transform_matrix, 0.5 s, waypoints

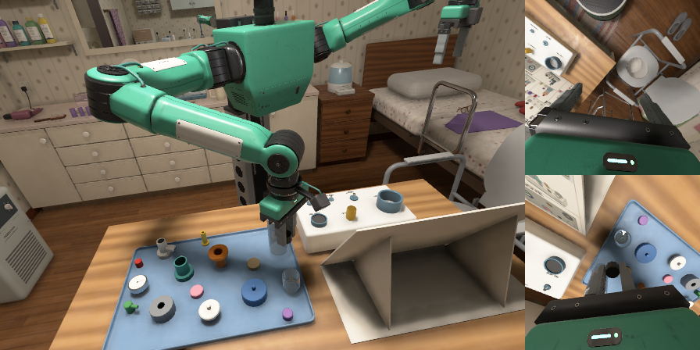R 588 -403 133, 0 -1 -100, 22 -98 1, 25. L 597 212 414, 0 0 -100, 0 100 0, 110. Base. Camera 927 -697 579, -69 49 -53, 62 78 -8
right matrix: 0.976 0.216 0.001 0.588 0.216 -0.976 -0.006 -0.403 -0.001 0.006 -1.000 0.133; gripper: 0.025
left matrix: -1.000 0.000 -0.002 0.597 0.000 1.000 0.001 0.212 0.002 0.001 -1.000 0.414; gripper: 0.110
base: 0.000 0.000 0.000

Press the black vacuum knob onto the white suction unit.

right matrix: 0.761 0.648 -0.003 0.543 0.648 -0.761 0.004 -0.206 0.001 -0.005 -1.000 0.151; gripper: 0.013
left matrix: -1.000 0.000 0.000 0.597 0.000 1.000 0.000 0.213 0.000 0.000 -1.000 0.414
